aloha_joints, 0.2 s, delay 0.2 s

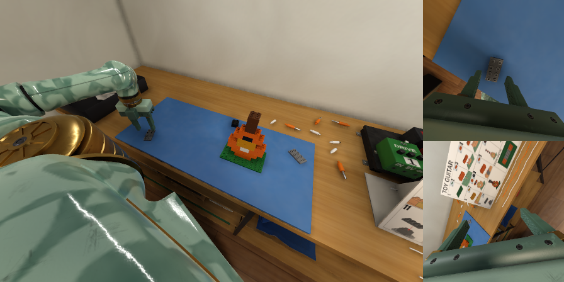R joints 77 118 -37 137 -88 70 -137, 385 -378 298, 64 19 -74, -36 -78 -51, 110. L joints 110 121 -102 120 117 -105 -102, 253 554 60, 1 -1 -100, 72 -70 1, 51. Torso joints 231. Base. Head 47 49. Camera 165 58 462, 44 48 -75, 74 -68 0
[1.922, 2.113, -1.778, 2.094, 2.049, -1.833, -1.775, 0.46, 1.351, 2.054, -0.651, 2.395, -1.532, 1.223, -2.392, 1.00, 0.231, 0.000, 0.000, 0.000, 0.826, 0.855]

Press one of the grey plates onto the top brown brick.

[1.927, 2.106, -1.809, 2.092, 2.018, -1.805, -1.785, 0.46, 1.350, 2.053, -0.651, 2.395, -1.533, 1.222, -2.391, 1.00, 0.231, 0.000, 0.000, 0.000, 0.826, 0.856]
